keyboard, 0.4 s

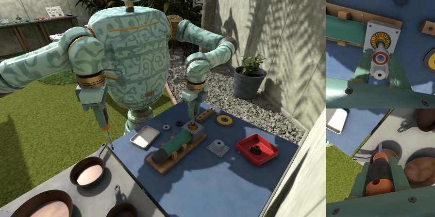R -195 315 392, -2 100 -1, 14 -1 -99, 30. L 108 440 570, 0 100 0, 74 0 68, 27. Base. Camera 585, -3 58 81, 100 5 0

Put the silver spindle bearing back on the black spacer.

R> x30 L> f17 x10
